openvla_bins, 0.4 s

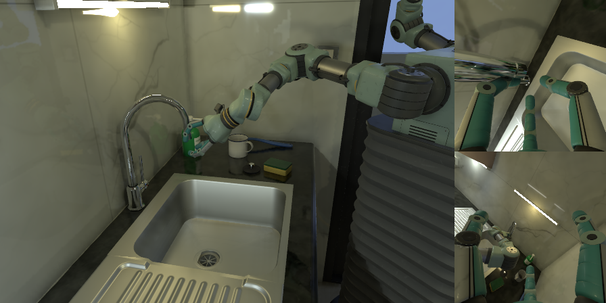R 391 -542 927, -97 18 -18, -24 -42 87, 142, tips 0 -82 147, 71 41 147, -71 41 147. L -109 -18 1010, -72 47 51, 59 5 80, 38, tips 0 27 147, 23 -14 147, -23 -13 146. Camera 1434, -2 -91 -41

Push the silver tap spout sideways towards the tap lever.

128 128 128 128 128 128 255 128 128 128 128 128 128 128 128 128 117 119 148 129 105 119 67 128 128 128 127 129 128 128 128 128
